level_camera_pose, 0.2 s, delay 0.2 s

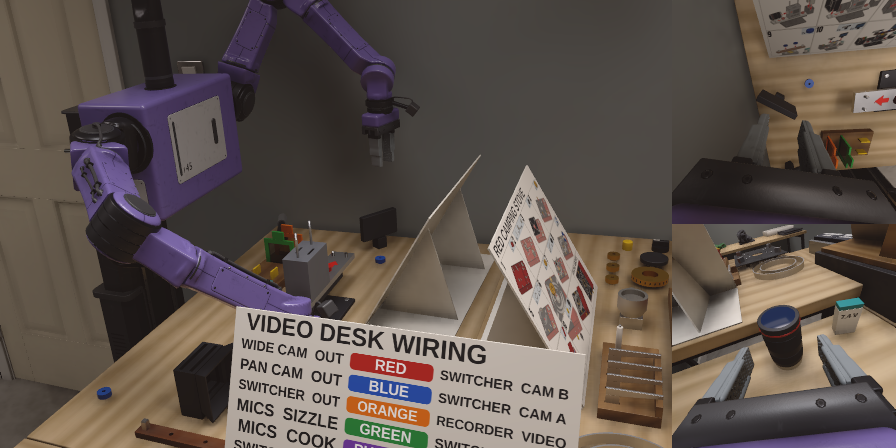R 24 685 969, 74 37 -56, -60 0 -80, 84. L 80 503 1663, 0 100 0, -63 0 -77, 39. Base. Camera 755, -3 37 93, 100 8 0
R506671492574537444440500420084 L520626666500600500437500423039 B500500500

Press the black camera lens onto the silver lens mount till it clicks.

R512674488574537444440500420084
